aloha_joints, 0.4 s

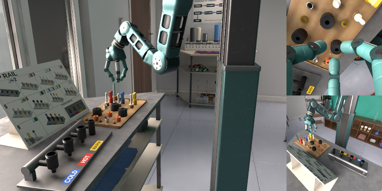R joints 40 7 118 20 -90 154, 388 -207 171, 0 0 -100, -99 12 0, 25, tips 0 -22 151, 17 10 150, -17 10 150. Torso joints 741. Base. Camera 42 930 439, 18 -94 -29, -98 -18 -3
[0.695, 0.121, 2.062, 0.358, -1.570, 2.684, 0.17, 0.000, -0.022, 0.151, 0.017, 0.010, 0.150, -0.017, 0.010, 0.150, 0.741, 0.000, 0.000, 0.000]

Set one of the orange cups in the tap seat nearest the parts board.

[0.513, -0.096, 2.098, 0.288, -1.364, 2.728, 0.24, 0.000, -0.025, 0.152, 0.022, 0.013, 0.152, -0.022, 0.013, 0.152, 0.741, 0.000, 0.000, 0.000]
